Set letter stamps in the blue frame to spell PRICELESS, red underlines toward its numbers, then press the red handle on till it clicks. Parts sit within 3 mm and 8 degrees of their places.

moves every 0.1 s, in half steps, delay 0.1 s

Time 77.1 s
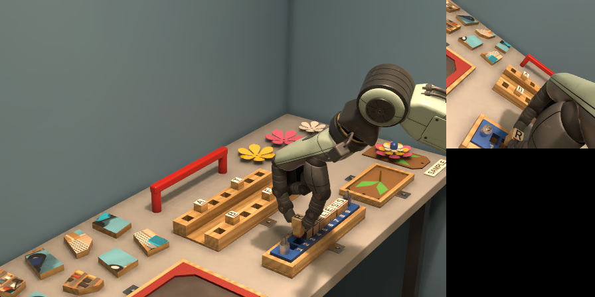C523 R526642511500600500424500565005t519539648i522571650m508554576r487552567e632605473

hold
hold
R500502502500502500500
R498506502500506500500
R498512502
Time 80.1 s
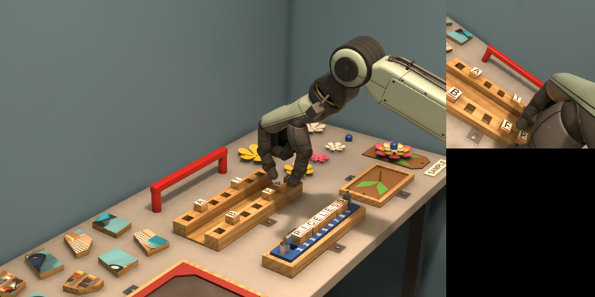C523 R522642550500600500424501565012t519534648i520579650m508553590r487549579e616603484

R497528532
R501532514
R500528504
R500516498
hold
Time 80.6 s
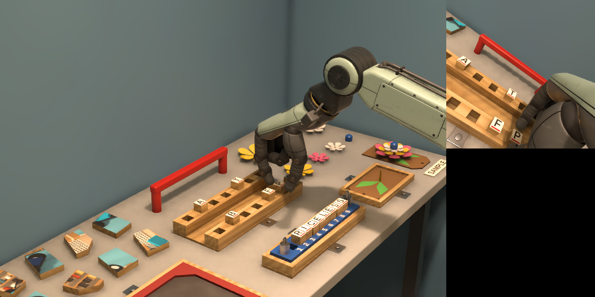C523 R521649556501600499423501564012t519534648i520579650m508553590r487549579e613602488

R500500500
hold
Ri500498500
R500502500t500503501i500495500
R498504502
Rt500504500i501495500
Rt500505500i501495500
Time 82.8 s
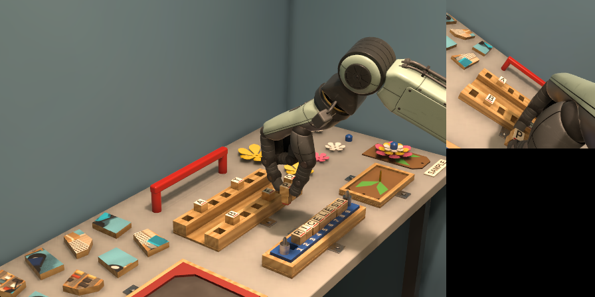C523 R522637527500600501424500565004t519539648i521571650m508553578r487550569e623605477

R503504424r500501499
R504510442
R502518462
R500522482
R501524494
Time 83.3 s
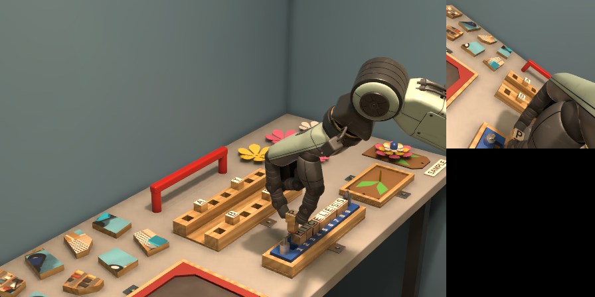C523 R523639508500600500424500565005t519539648i521571650m508554576r487551567e629605473

R500516498
hold
hold
hold
R500502502
R498506502
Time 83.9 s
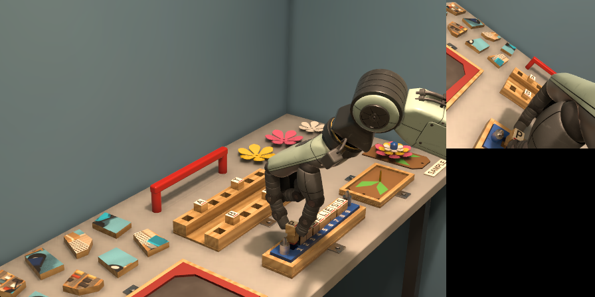C523 R523643507500600500424500564005t519539648i521571650m508554576r487552567e630605473

R498510502
R500514500
R500518500
R500518500t501507498i501493498
R502518500t500502499i500498499
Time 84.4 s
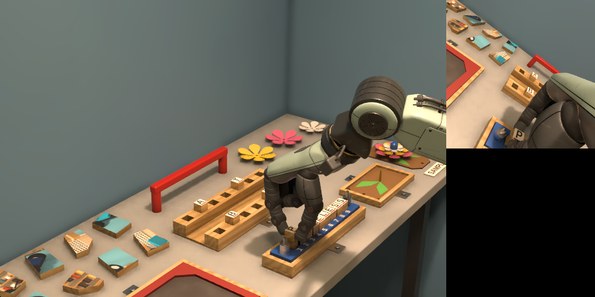C523 R523646508500600500424501564005t519539648i521571650m508554576r487552567e631605473

R500514500t500499500i500501500
R500508500
Rt500499500i500501500
Ri500501500
Rt500497500i499503500
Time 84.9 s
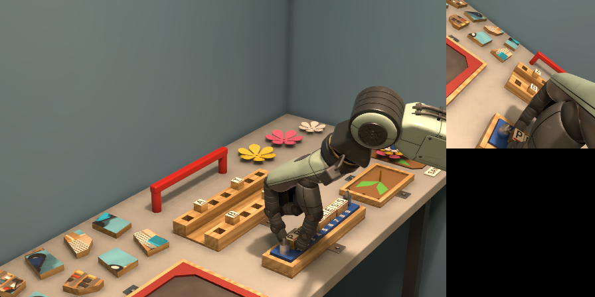C523 R523649508500600500424501564007t519537648i521573650m508554576r487552567e631605473

R500500500t500496500i499504500
Ri499505500m500500502r500499502
R500498500t501500500i500502500m500499506r500499506
R500486500t501499500i500503500m500496507r500497508
R500472502m500499505r500498508
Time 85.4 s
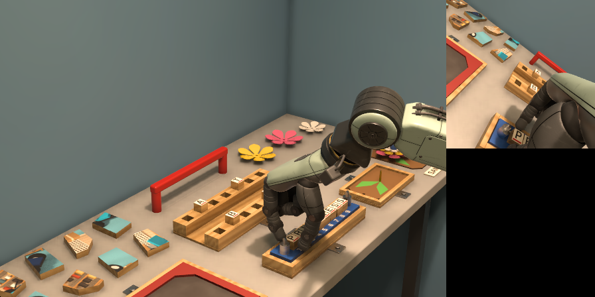C523 R523649508500600500424500564013t519533648i520578650m508554578r487551570e631605473

R495460508r500499506
R486454517m500500503
R472464539m500500503r500500502
R458478562
R448488575m500500503
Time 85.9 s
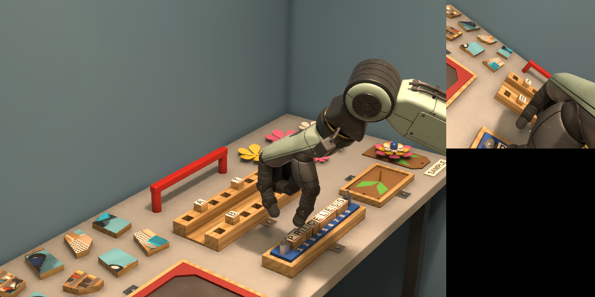C523 R520639512500600500424500564014t520533648i521580650m508552585r487549579e625605474

R444496579m500500503
R444498581
R444498581m500501502
R444500581
R444500581
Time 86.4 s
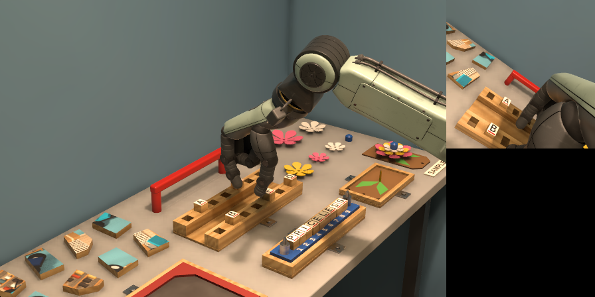C523 R504638534501600499423501564014t520533648i521580650m508552588r487548579e606601484

R444500581
R444500581
R444500579
R444500577
R451502568
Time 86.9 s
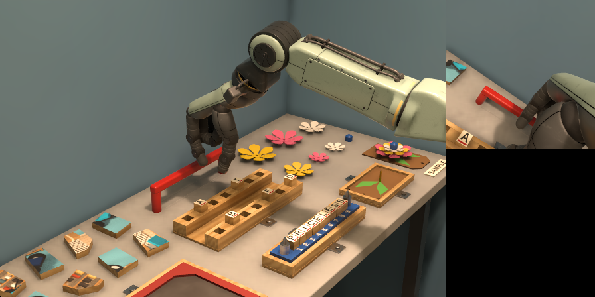C523 R489638556501600499423502564015t520533648i521580650m508552589r487548579e588591498

R461506554
R474514536
R486518519
R493514507
hold
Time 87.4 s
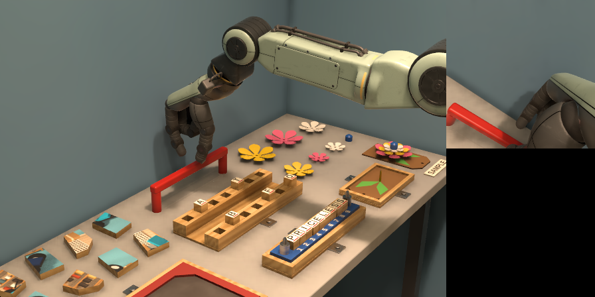C523 R479641570501600499423501564015t520533648i521580650m508552589r487548579e577581508

hold
hold
R502514496
R502528496
R500530498
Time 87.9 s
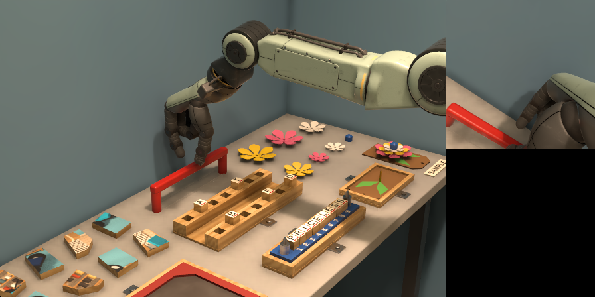C523 R479642570500600500424501564015t520533648i521580650m508552589r487548579e577582508

R500522500t500501500i500498500
R500514500t500504500i500495500
Ri500495500
R500500500t499504500i500495500
R500500500t500503500i501495500
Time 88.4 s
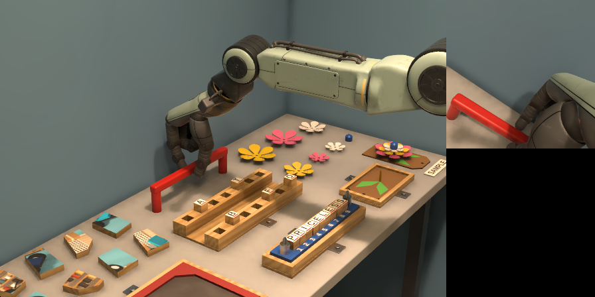C523 R479648570501600500424501564010t520536648i521576650m508552589r487548579e577581508

Rt500503500i501495500
Rt500503500i501495500
Rt500501500
Rt500502499i500496498
R500496500t501506498i501493497m500500497r500500497
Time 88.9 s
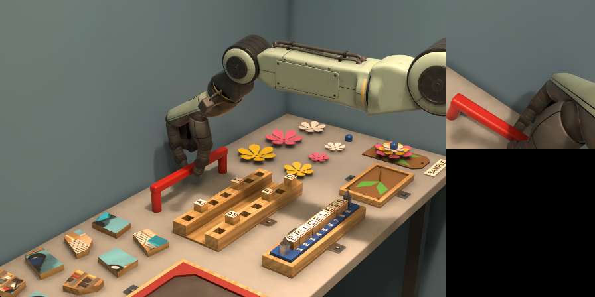C523 R479648570500600500424500564004t519538649i522571651m508553589r487548579e577581508

R500488500t501510497i501491496m500500496r500500496
R500476500i501492498
R500464498m500500496r500500497
R502448498m500500496r500500497
R507440495m500500496r500500497
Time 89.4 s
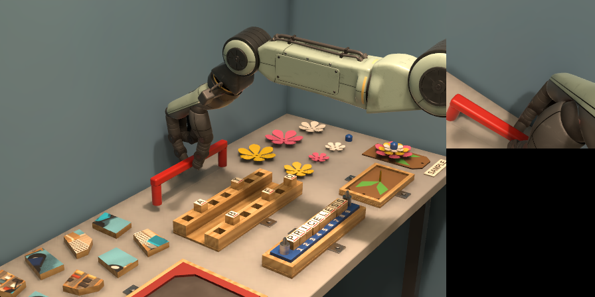C523 R479643570500600500424500564003t520539648i521570650m508553585r487549575e578582508

R526448478500502500500m500500496r500501497
R546460460m500500496r500501497
R564476446500500498500
R572490439t501508498m500500497r500501497
R579502435
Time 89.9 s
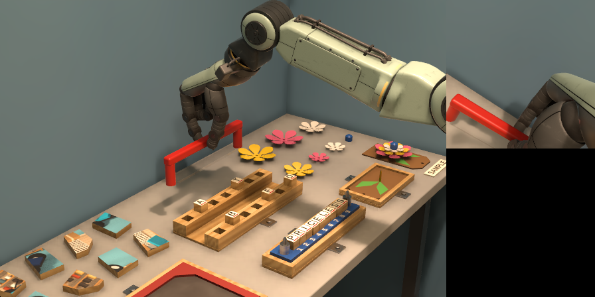C523 R488630562500600501424499565003t519539648i521570650m508553578r487550570e586590501

R579502435m500501498r500501498
R579502435
R579502433
R579502433500502498500
R579502433
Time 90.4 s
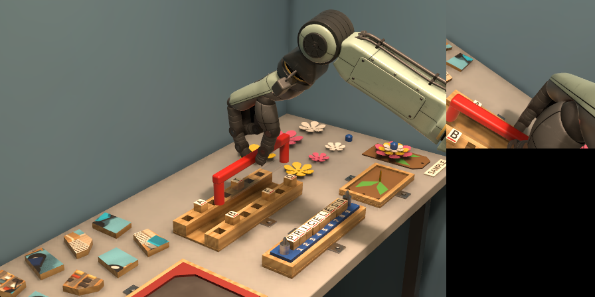C523 R510630544500600501424499565003t519539648i521570650m508554576r487551568e607601487

R575502437
R570502443498500496500
R559504452
R546506462
R533510475
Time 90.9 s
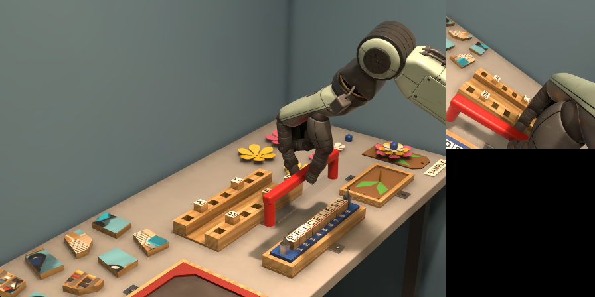C523 R530630527500600502425499566003t519539648i521570650m508554576r487551568e627605475

R518512484
R507508493
R502504498
hold
hold
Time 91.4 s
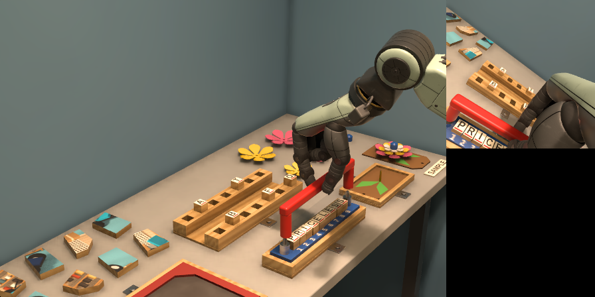C523 R534632523501600501425500566003t519539648i521570650m508554576r487551568e633605472

R500502502498500502500
R500506504496502504500
R500508502
R500508500
R500510500
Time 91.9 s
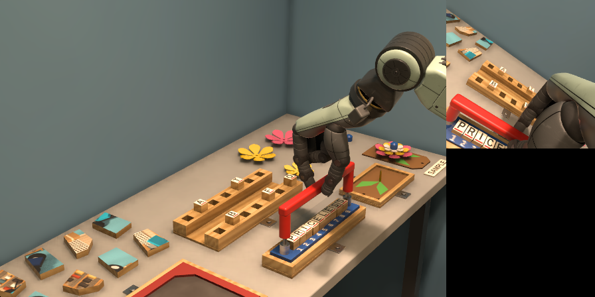C523 R534634524500600499425500566003t519539648i521570650m508554576r487551568e633605472

R500512500
hold
hold
hold
hold
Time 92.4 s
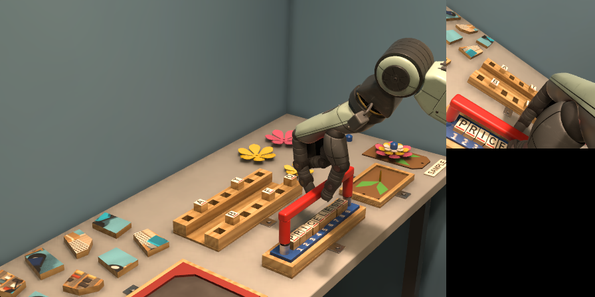C523 R534636524500600499425500566003t519539648i521570650m508554576r487551568e634605472

R500502500t502516495i503484494m500500501r500500501
R500506500t503526491i505474489
R500508500t503529489i505472487r500501500
R500508500t504529489i506471487
R502512500t504529489m500500499
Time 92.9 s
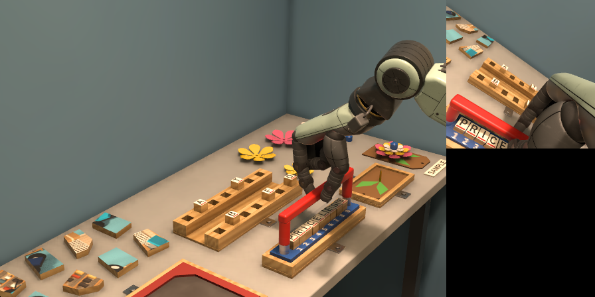C523 R534637524500600499425500566002t519540648i522569650m508554577r487551568e634605472

R500518500
R500522500t504530488
R500526500
R500528500
R500528500
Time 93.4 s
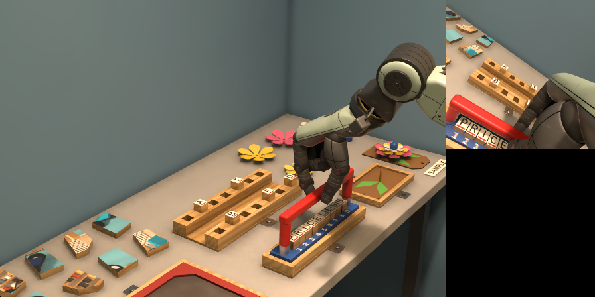C523 R534637524499600500425499566002t519540648i522568650m508554576r487552568e634605472

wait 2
R500520500
R500512500
R500506500
R500498500
R500494500
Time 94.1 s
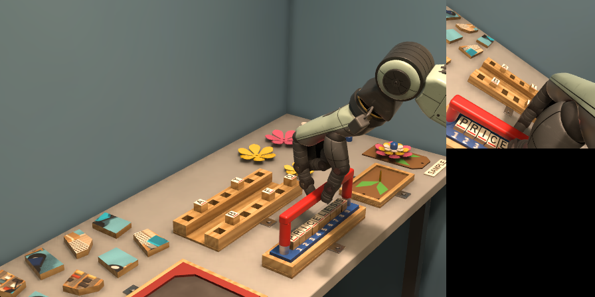C523 R534637524500600499425500566002t519540648i522568650m508554576r487552568e634605472

R500492500
R500492500
hold
hold
hold
R500502500
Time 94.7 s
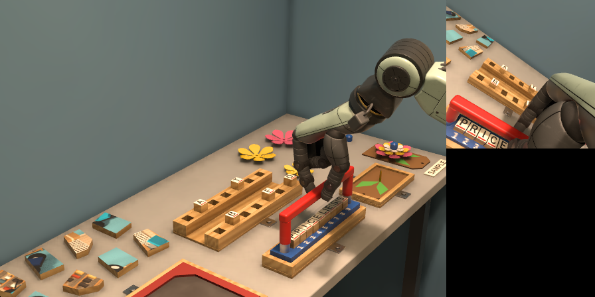C523 R534636524500600499425500566002t519540648i522568650m508554576r487552568e634605472

R500506500t502522492i504478490
Rt501508498i501492498
R500502500t500499500i500501500
hold
Ri500501500
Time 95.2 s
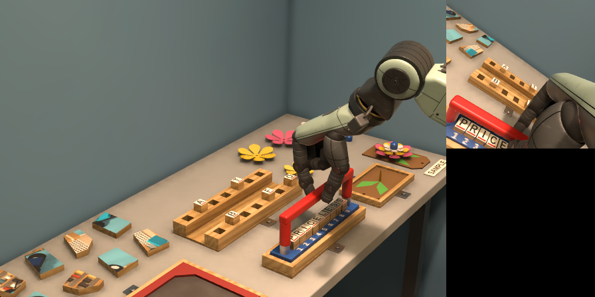C523 R534637524500600499425500566005t519538648i521570650m508554576r487552568e634605472

Rt500500499
R500498500t500498500i499503500
R500490500t501494500i499509499m500499503r500499503
R500480500t501497501i500505500m500497504r500498505
R500468500t500496500i499505500m500497505r500499506
R500454500t500495500i499506500m500500508r500499506
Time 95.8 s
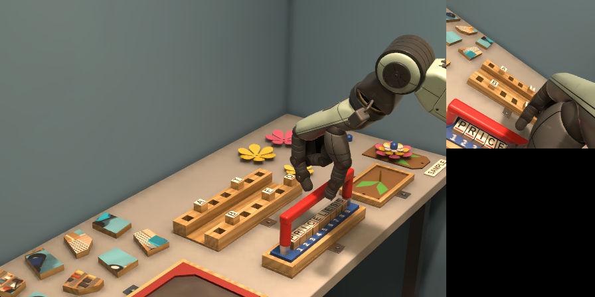C523 R534634524500600499425500566012t520533648i521577650m509552579r487550572e633605472

R500438500t500492500i499509500r500499506
R500430500t500491500i499509500m499500504
R500436500t500495500m499500503r500499503
R500450500m500500503
R500472500i500501500
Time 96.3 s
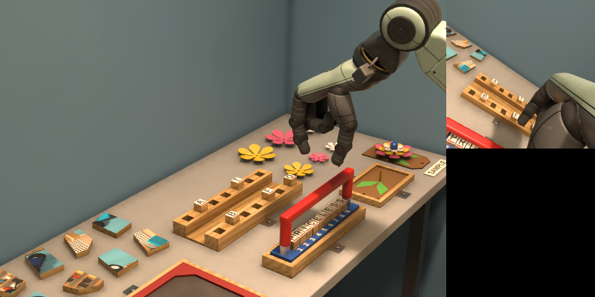C523 R534617524499600499425500566027t519524648i520588650m508551587r487549579e627605475

Rm500501502
hold
hold
hold
hold
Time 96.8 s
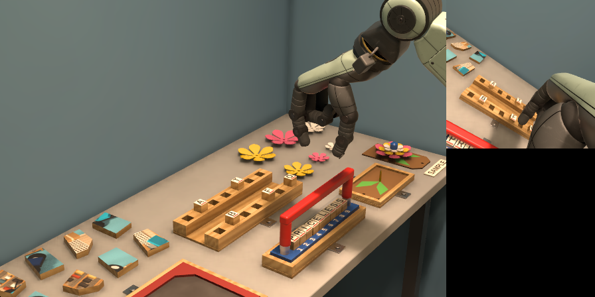C523 R534615524500600499425500566028t519524648i520588650m508552589r487548579e625605476

hold
hold
hold
hold
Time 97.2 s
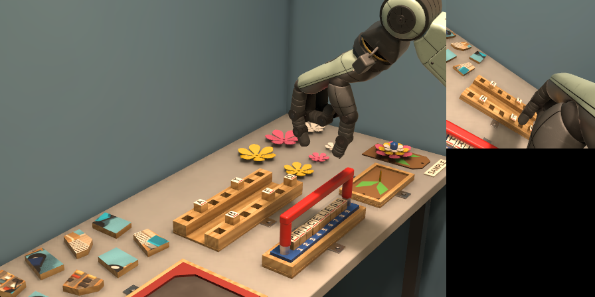C523 R534615524500600499425500566028t519524648i520588650m508552589r487548579e625605476

hold
hold
hold
hold
hold
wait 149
done
